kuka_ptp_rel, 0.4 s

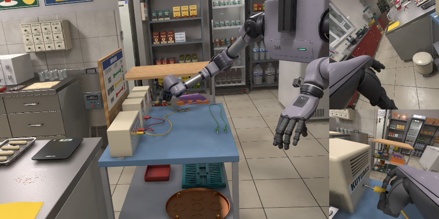R joints -13 54 74 8 -73 141, 302 -790 40, 30 -33 -90, -63 -77 7, 2, tips 18 34 107, 22 56 110, 5 45 62, -12 44 55, -28 41 51. L joints 3 52 129 -139 84 -150, 413 290 186, 0 0 -100, -100 0 0, 96, tips 15 12 123, 26 -105 124, 5 -106 125, -16 -106 122, -40 -102 103. Torso joints 527. Base. Camera 1168 897 596, -45 -84 -30, -87 49 -9

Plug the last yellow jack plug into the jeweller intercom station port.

R: PTP_REL {A1 10.19, A2 -3.69, A3 -8.32, A4 -3.94, A5 0.18, A6 -5.34}
R: GRIP(0.0)
R: SET_thumb({thumb_x -0.9, thumb_y -0.2, thumb_z 1.2})
R: SET_little({little_x 0.0, little_y -1.0, little_z -0.1})
L: PTP_REL {A1 0.27, A2 -0.41, A3 -0.14, A4 -0.17, A5 0.23, A6 -0.29}
